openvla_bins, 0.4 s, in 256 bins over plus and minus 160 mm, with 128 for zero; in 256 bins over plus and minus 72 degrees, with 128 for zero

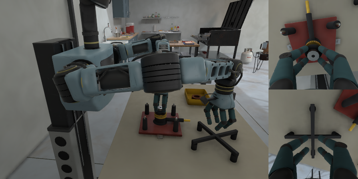R 322 131 664, 2 93 38, -30 -36 89, 24, tips 19 -20 131, 19 20 131, -19 20 131, -19 -19 131. L 124 84 806, 1 93 38, -27 37 -89, 25, tips 19 20 131, 19 -21 131, -19 -21 131, -19 20 131. Base. Camera 474, -2 -93 -38

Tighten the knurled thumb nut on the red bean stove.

128 128 128 128 128 128 55 128 128 128 128 128 128 128 128 128 128 128 128 128 128 128 126 51 96 57 128 128 128 128 128 128 128 128 128 128 128 128 128 128 128
